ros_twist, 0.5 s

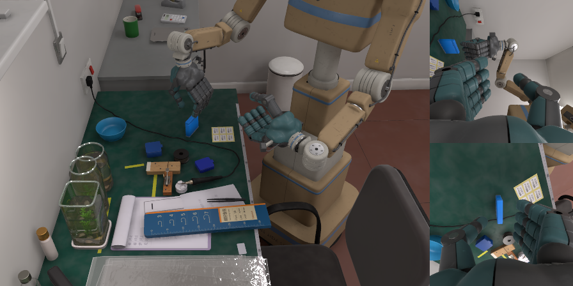R 488 -310 139, -4 11 -99, -25 96 11, 63, tips 0 -46 180, 43 43 183, 14 43 183, -14 43 183, -43 43 183. L 504 14 287, -12 -98 13, 7 12 99, 56, tips 0 42 180, 43 -39 183, 14 -39 183, -14 -39 183, -43 -39 183. Camera 1411 664 1075, -56 -51 -65, -68 74 0

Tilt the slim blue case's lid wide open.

right_twist: {linear: {x: 0.004, y: 0.000, z: -0.036}, angular: {x: 0.00, y: 0.00, z: 0.02}}
right_gripper: {position: 0.041}
right_thumb: {thumb_x: 0.000, thumb_y: 0.025, thumb_z: 0.000}
right_index: {index_x: 0.000, index_y: -0.026, index_z: 0.000}
right_middle: {middle_x: 0.000, middle_y: -0.026, middle_z: 0.000}
right_ring: {ring_x: 0.000, ring_y: -0.026, ring_z: 0.000}
right_little: {little_x: 0.000, little_y: -0.026, little_z: 0.000}
left_twist: {linear: {x: -0.001, y: 0.000, z: 0.000}, angular: {x: 0.00, y: 0.00, z: 0.00}}
left_gripper: {position: 0.056}
left_thumb: {thumb_x: 0.000, thumb_y: 0.000, thumb_z: 0.000}
left_index: {index_x: 0.000, index_y: 0.000, index_z: 0.000}
left_middle: {middle_x: 0.000, middle_y: 0.000, middle_z: 0.000}
left_ring: {ring_x: 0.000, ring_y: 0.000, ring_z: 0.000}
left_little: {little_x: 0.000, little_y: 0.000, little_z: 0.000}
